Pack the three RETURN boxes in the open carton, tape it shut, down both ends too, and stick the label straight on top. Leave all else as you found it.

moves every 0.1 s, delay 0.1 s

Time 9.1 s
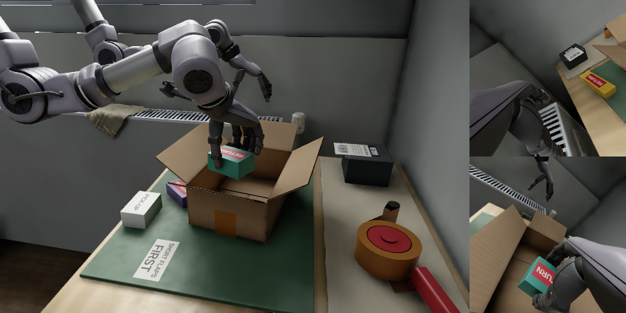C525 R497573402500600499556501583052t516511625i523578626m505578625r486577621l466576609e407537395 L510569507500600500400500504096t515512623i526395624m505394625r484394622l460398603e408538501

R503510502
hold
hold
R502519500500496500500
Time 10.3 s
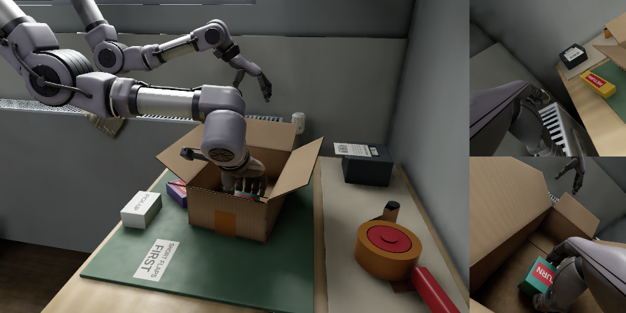C525 R500600404500600500535500594052t515511625i523578625m505578625r486578622l466576609e420530398 L510569507500600500400500504096t515512623i526395624m505394625r484394622l460398603e408538501

Rl499498500
R500500500t499509499i500496499r500499500l499499500
R500500500t500503500i500499500m500499500
R501499500t500499500i500501500m500501500r500501500l500501500
R501497500
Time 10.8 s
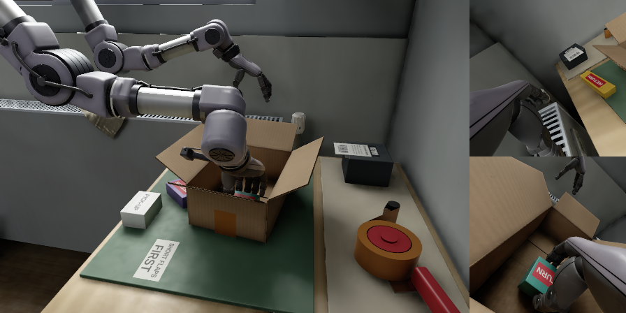C525 R500600404500600500535500594054t515510624i523579625m505579625r486578622l466576609e420530398 L510569507500600500400500504096t515512623i526395624m505394625r484394622l460398603e408538501

R500496500500501500500i500501500m500501500r500501500l500501500
R500487501499505498500t500499500i500501500m500502500r500502500l500502500
R499475502498509496500t500497500i500503500m500503500r500503500l499503500
R497468503498512494500t500494500i501508500m500508500r499508500l498507500
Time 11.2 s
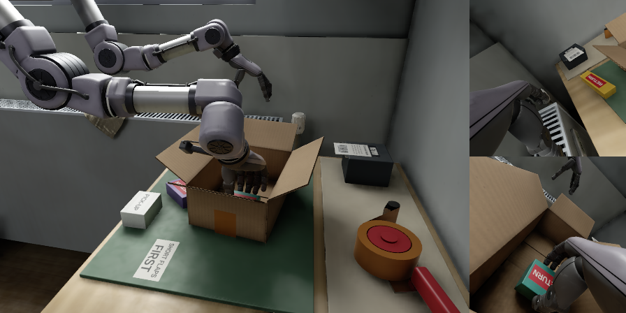C525 R500597404501600499538500592056t515509624i523580625m505580625r486579622l466577609e417531399 L510569507500600500400500504096t515512623i526395624m505394625r484394622l460398603e408538501

R496464502497514493500t500492500i501511500m500510500r499511500l498510500
R492462499497515492500t500494500m500509500r499510500l498509500
R488463496497516492500t500498500
R481466493497516492500
